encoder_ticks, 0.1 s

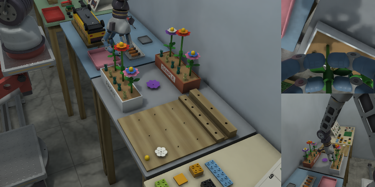R joints 28 23 126 -19 38 48, 616 -230 131, -19 -12 -97, 50 -87 1, 2, tips 18 -11 127, 18 7 127, -18 14 130, -18 -13 130. Torso joints 408. Base. Camera 286 -1161 734, 33 69 -64, 90 -43 0
2362,2315,3484,1836,2485,2595,2,18,-11,127,18,7,127,-18,14,130,-18,-13,130,408,0,0,2048

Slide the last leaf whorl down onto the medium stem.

2362,2343,3493,1820,2449,2615,2,18,-11,128,18,8,126,-18,8,126,-18,-7,127,408,0,0,2048
